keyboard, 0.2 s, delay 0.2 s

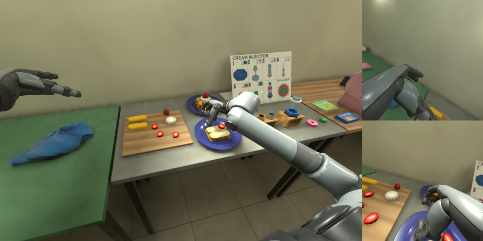R 109 416 530, -42 90 11, -9 -17 98, 23, tips 17 19 108, 26 74 109, 6 43 75, -13 41 66. L -309 171 350, 45 52 73, 83 5 -55, 96, tips 17 13 122, 29 -106 123, 6 -107 125, -18 -107 121. Base. Head -23 39. Camera 502, 0 63 78, 100 0 0

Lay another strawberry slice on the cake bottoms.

R> a16 s2 q8 l2
